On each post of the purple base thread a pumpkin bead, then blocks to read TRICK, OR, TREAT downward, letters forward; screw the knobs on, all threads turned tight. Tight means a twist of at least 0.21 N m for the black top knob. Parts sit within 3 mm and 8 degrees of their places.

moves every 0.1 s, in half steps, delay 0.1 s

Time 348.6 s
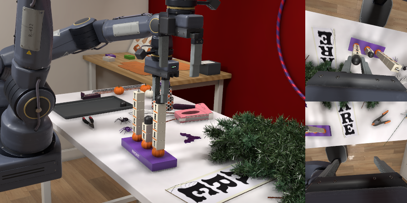C516 R518551490500600500555500416110e439495493 L509590564499600500453500588027e446545608

L498498502500604500500
L498498502500584500500
L496498502500558500500
L496498502500528500500
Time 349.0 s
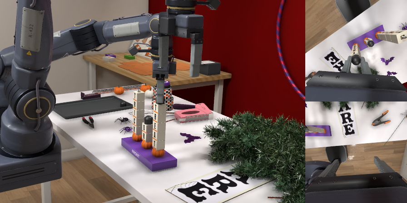C516 R518551490500600500555500416110e439496493 L509590564500600500513500599027e446546608

hold
hold
hold
L496498502500498500511
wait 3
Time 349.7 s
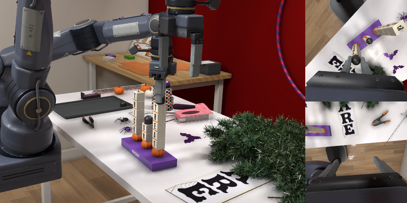C516 R518551489500600500555500416110e439496493 L509590564500600500525500597027e446546609

hold
L496498498
L496498498500490500500
L496500498500476500500
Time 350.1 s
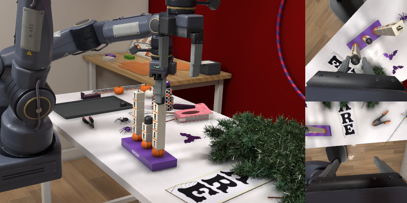C516 R518551490500600500555500416110e439496493 L509590565500600500524500597038e446546609

L498500500500450500500e502504496
L498500500500420500500
L496498500500398500500
L496498500500392498500e500496500
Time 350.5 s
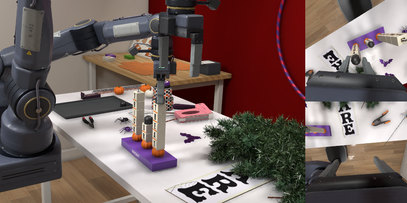C516 R518551490500600500555500416110e439496493 L509590564499600500491500600038e446546608

L496498502500392500500
L498498502500390500500
L498496500500392500500
L496498500500392500500e502498496
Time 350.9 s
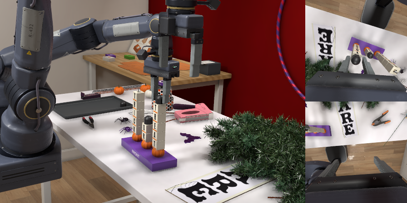C516 R518551490500600500555500416110e439496493 L509590564500600500425500566038e445545608

L496498500500392500500
L496500502500390500500
L496498500500390500500
L496498500500392500500e500498496
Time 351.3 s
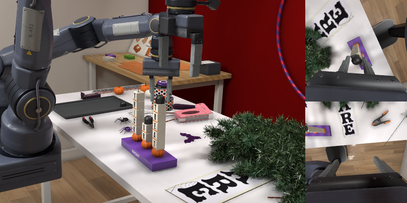C516 R518551490500600500555500416110e439496493 L509590564500600500401500486038e445543608

L498498500500392500500
L496498500500394500500
L496498500500392500500
L496498500500392500500e500498496
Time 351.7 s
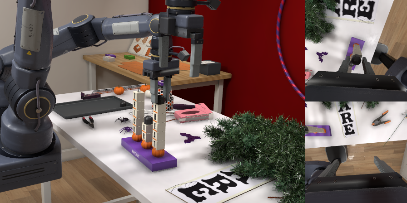C516 R518551490500600500555500416110e439496493 L509590564500600500432500427038e444542608

L496498502500390500500
L496500502500390500500
L498498500500392500500
L498498500500392500500e500498494
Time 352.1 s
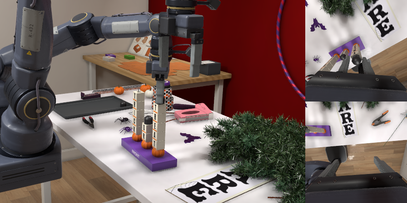C516 R518551490500600500555500416110e439496493 L509590564500600500511500401038e444540607

L498498500500392500500
L496500502500392500500
L496498500500396500500
L496496500500398500500
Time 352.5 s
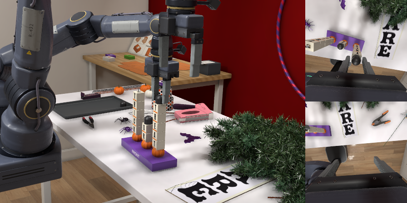C516 R518551490500600500555500416110e439495493 L509590564500600500570500429038e443539606

L496498500500420500500e498498498
L496498502500458498500
L496500502
hold
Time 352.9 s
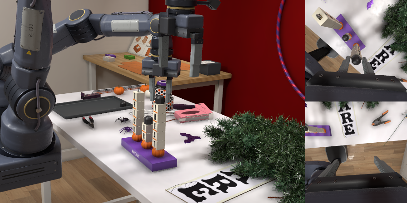C516 R518551490500600500555500416110e439495493 L509590564500600500597500476038e443538606

hold
L498498500500500500494
hold
hold
L496498500500500500494
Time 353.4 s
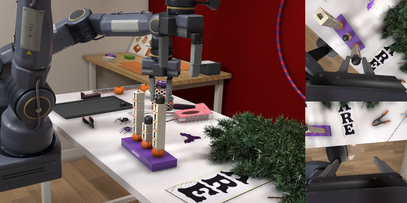C516 R518551490500600500555500416110e439495493 L509590564500600500597500476036e443538606

L496498500500500500494
L496498500500500500494
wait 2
L496500500500500500494
L496504500
L496504500500516500500
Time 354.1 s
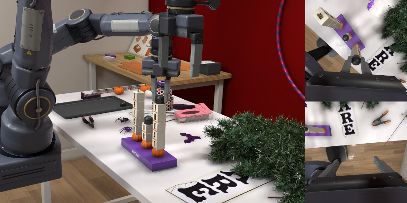C516 R518551490500600500555500416110e439495493 L509590564500600500597500476027e443538606

L496504500500542500500
L496504500500570500500
L496504500500592500500e506514504
L496504500500608500500
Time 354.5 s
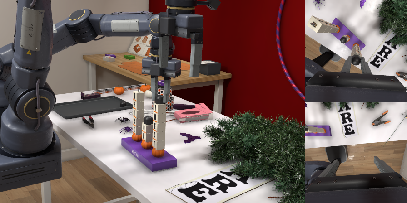C516 R518551490500600500555500416110e439495493 L509590564500600500588500452027e443538606

L496504500500610500500
L496504500500612500500
L496504500500612500500e506514504
L494504502500612500500
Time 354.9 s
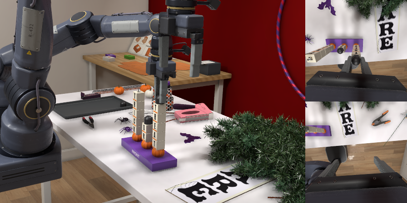C516 R518551490500600500555500416110e439495493 L509590564500600500530500405027e444540607

L494504502500612500500
L494504502500612500500
L496504502500612500500e508516502
L496504502500612500500
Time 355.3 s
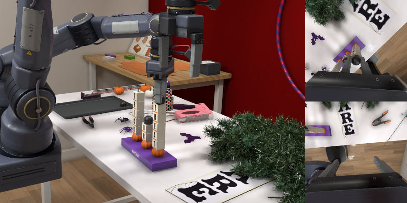C516 R518551489500600500555500416110e439495493 L509590564500600500455500411027e444541608

L496504502500610500500
L496504504500612500500
L496504504500614500500e506512502
L496504504500612500500
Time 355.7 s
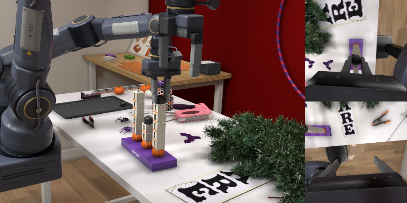C516 R518551490500600500555500416110e439496493 L509590564500600500405500469027e445543608

L496504504500612500500
L496504504502614500500e504512500
L496504504502612500500
L498504504500604500500
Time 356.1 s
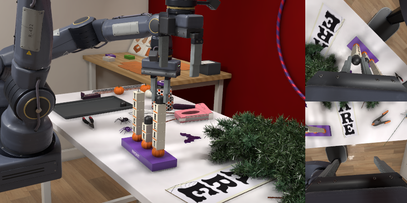C516 R518551490500600500555500416110e439496493 L509590564500600500410500544027e445545608

L498504502500588500500
L496502500500564500494
hold
L496502502500512500500
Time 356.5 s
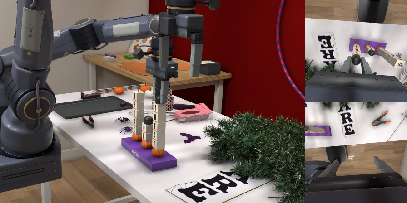C516 R518551490500600500555500416110e439496493 L509591564500600500450500587029e446545608

hold
hold
hold
hold
L496502502500502500511
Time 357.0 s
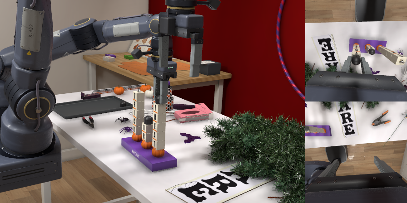C516 R518551490500600500555500416110e439496493 L509591564500600500455500589029e446545608

hold
hold
hold
L498486500
L498468500
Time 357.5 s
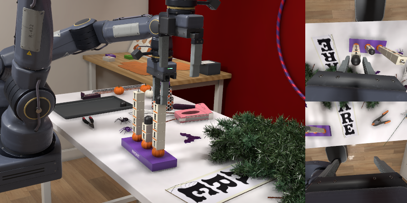C516 R518551490500600500555500416110e439496493 L509591564499600500455500589040e446546609

L491450511500494498500e496484498
L482442527500486500500
L471454548500476500500
L464474564500466500500
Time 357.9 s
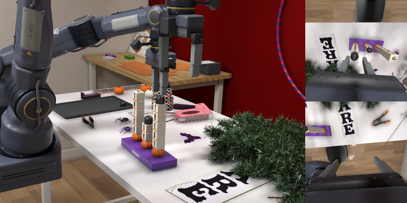C516 R518551489500600500555500416110e439496493 L507581568500600500450500586040e443541612

L458492573500462500500
L458500575500460500500
L456500573500460500500e467492582
L456498575500460502500
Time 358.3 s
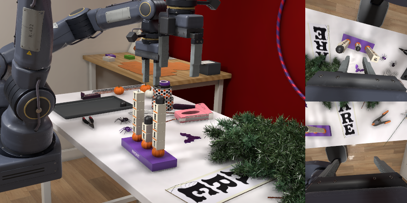C516 R518551490500600500555500416110e439496493 L500580582500600500429500570040e437537630

L456498575500460502500
L458498575500460500500
L458500573500462500500
L458500573500462500500e454494559
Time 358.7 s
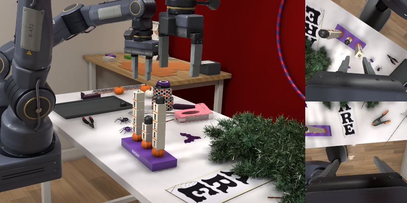C516 R518551490500600500555500416110e439496493 L492580595500600500413500550040e430535641

L460504575500462502500
L465506576500460500500
L470514574500460500500
L476520574500462500500
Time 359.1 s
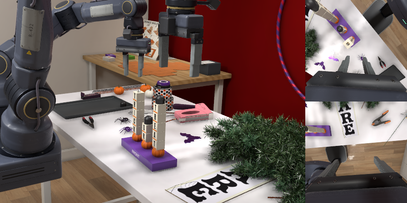C516 R518551490500600500555500416110e439496493 L485581610500600500403500524040e419533652

L481526575500462502500
L485528575500462500500e468512534
L487532575500460500500
L487534575500460500500
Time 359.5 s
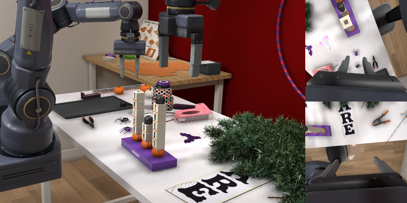C516 R518551490500600500555500416110e439496493 L481586626500600500400500497040e411533660

L489534575500460500500
L489534575500460500500
L489534575500462500500
L489532575500462500500e477518523
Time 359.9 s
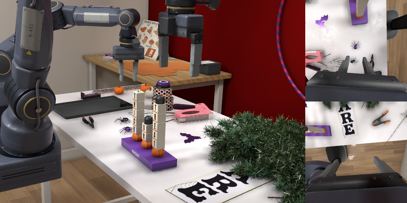C516 R518551490500600500555500416110e439496493 L479593641500600500405500468040e405535665

L487534577500460500500
L487534577500460500500
L488534573502462500500
L488532573502462500500
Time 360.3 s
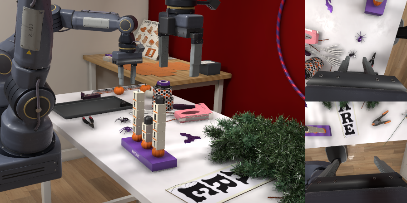C516 R518551490500600500555500416110e439495493 L477600657500600499417499444040e400538670

L489534575500460500500
L489534575500460500500e489526517
L488534573500460500500
L489534575502460500500
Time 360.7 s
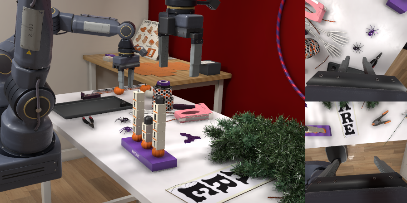C516 R517551490500600500555500416110e439495493 L475609674500600499439499421040e397543673

L489532575502462498500
L488532573500462498500
L489534575500460500500
L491534575500460500500
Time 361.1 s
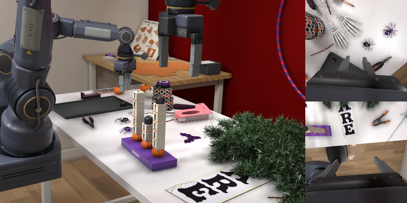C516 R517551490500600500555500416110e439495493 L473616689500600499463499407040e397548675

L489534575502462500500e508536507
L488532573502462500500e512540507
L489534575502460500500
L489534575500460500500
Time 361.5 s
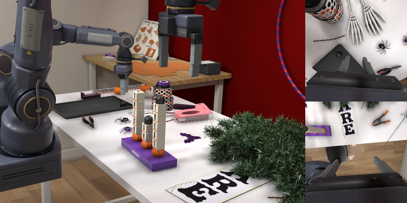C516 R517551490500600500555500416110e439496493 L471622703500600500487500401040e398553676

L490530567500464500500
L492526561502468500500
L493520545502476500500
L494514530502484500500
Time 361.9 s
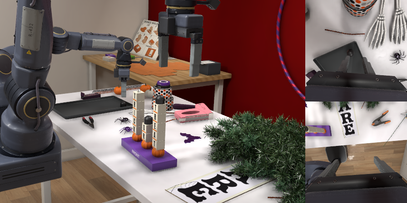C516 R517551490500600500555500416110e439495493 L469629717500600499513499401040e404561676

L495506516500490500500
hold
L498498500
hold
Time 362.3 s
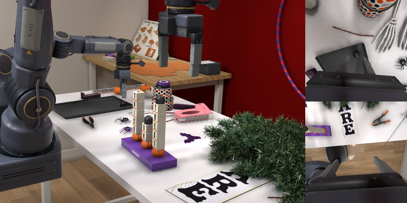C516 R517551490500600500555500416110e439495493 L469631722500600499522499402040e407565675

hold
hold
hold
L500498498
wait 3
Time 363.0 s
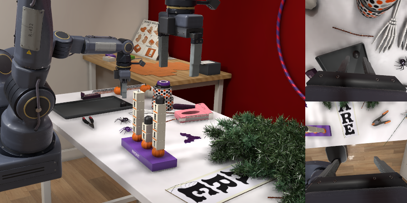C516 R517551490500600500555500416110e439495493 L469631721500600499521500402040e407565674

L498512498
L498524496
L498532496
L498530498
L498528498
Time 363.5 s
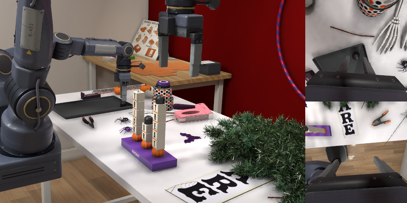C516 R517551490500600500555500416110e439495493 L469635721500600499521500402040e407567675

L498524498502498498500
L498522498
L498518500
hold
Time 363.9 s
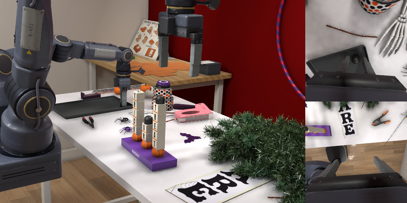C516 R517551490500600500555500416110e439495493 L469641721500600500522500403040e407570675

L498502498
hold
hold
L498498500500500500495
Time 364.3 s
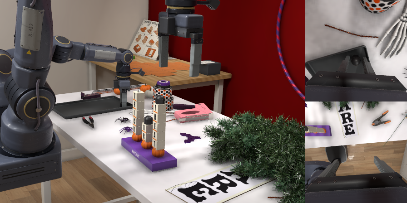C516 R517551490500600500555500416110e439495493 L469642721500600500522500403040e406570675

hold
hold
L498498498500500500495
L498498498500500500495
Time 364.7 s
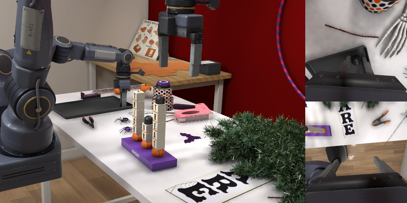C516 R517551490500600500555500416110e439495493 L469642721500600500522500403032e407570675

L498498498500500500495
L498498498500500500495
L498498498500500500495
hold
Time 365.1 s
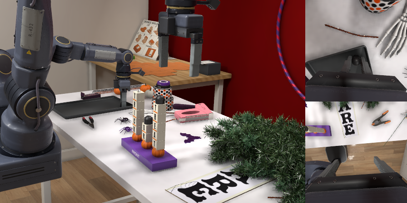C516 R517551490500600500555500416110e439495493 L469642721500600500522500403027e407570675

hold
L498494500
L498478500
L500458498
L500434492500498500500
L499420484500494500500e490458501
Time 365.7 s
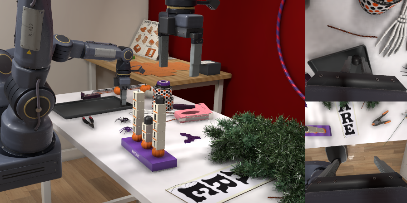C516 R517551490500600500555500416110e439495493 L469638721500600500522500403027e407568675

L502422460500484500500e476448503
L506436436500472500500e470446504
L509450417500464500500
L509458413498462500500
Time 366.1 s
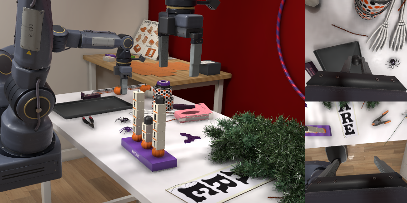C516 R517551490500600500555500416110e439496493 L470624714500600501533501405027e402557676

L509466413498462500500
L509466413498462500500
L509466411498462500500
L509464413498462500500e497464486
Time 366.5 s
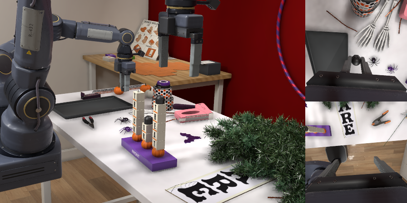C516 R517551490500600500555500416110e439496493 L472616697500600500557500418027e398546674

L509466413500460500500e499466484
L509466415500460500500e503466482
L509466413500462500500e507464478
L509464413498462500500e509466475
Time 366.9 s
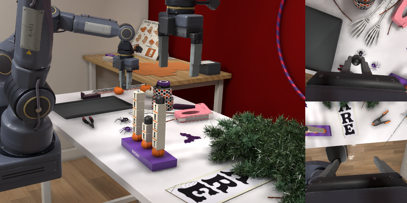C516 R517551490500600500555500416110e439495493 L475608677500600501579500439027e398536669

L509464413498462500500e512466473
L509464413500460500500e514468473
L509464413500460500500
L509466413500462500500
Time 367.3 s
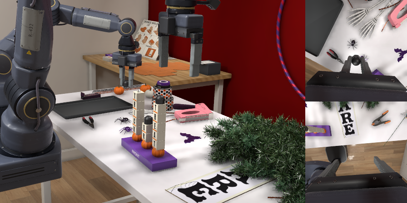C516 R518551490500600500555500416110e439495493 L477601659500600500593500463027e400529664

L509466415498462500500
L509466417500462500500
L509464415500462500500e520478467
L507466413500462498500e520482467
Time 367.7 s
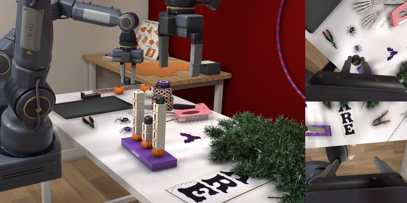C516 R518551490500600500555500416110e439495493 L479594642500600500599501489027e404523656

L507466415498462498500
L509464413498462500500
L511468415500462500500
L515474415500462500500
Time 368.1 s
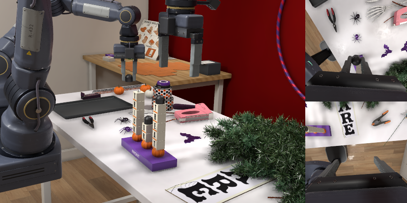C516 R518551490500600500555500416110e439496493 L481588626500600500599500513027e407520651

L519480417500460500500
L525488418500462500500e543500455
L529496424500464498500e545508457
L528502432500468498500e542510459
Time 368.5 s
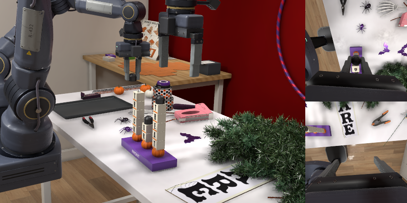C516 R518551490500600500555500416110e439496493 L486584609500600500592500539027e415518641

L521502449500476498500
L514500467500484500500
L507502486
hold
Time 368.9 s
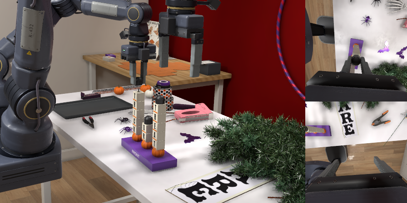C516 R518551489500600500555500416110e439496493 L491585598500600500583500555027e421519634

L498498500
hold
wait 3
L496500502
hold
